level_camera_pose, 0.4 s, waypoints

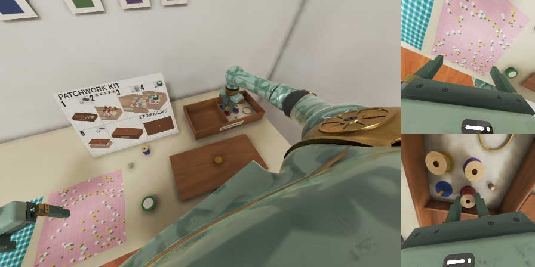R 155 543 556, 1 100 0, 71 -1 -71, 31. L -427 433 -1, 0 100 0, 81 0 59, 110. Base. Head -36 54. Camera 591, 0 81 58, 100 0 0
R539636389501600500571499429031 L393608250500600500581500559110 B500500500 E500500

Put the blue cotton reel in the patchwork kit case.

R539635389500600499571499429046
